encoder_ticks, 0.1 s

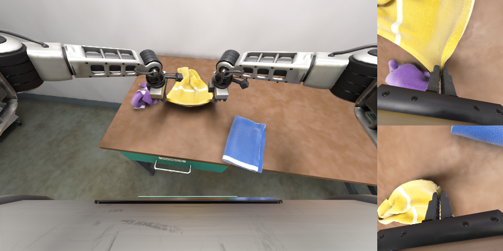R joints 80 29 -100 84 -108 68 -31, 526 -123 903, 21 1 -98, -98 -3 -21, 4. L joints 85 27 -107 83 -104 63 -34, 531 115 903, 22 -2 -97, -97 10 -23, 6. Torso joints 480. Base. Head 0 58. Camera 109 0 1338, 53 0 -85, 0 -100 0
2959,2374,916,3005,819,2827,1692,4,3017,2351,828,2995,868,2760,1664,6,480,0,0,2048,2048,2707

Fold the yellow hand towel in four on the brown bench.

3008,2395,934,3057,807,2859,1733,0,3070,2377,845,3053,862,2810,1755,7,480,0,0,2048,2046,2706
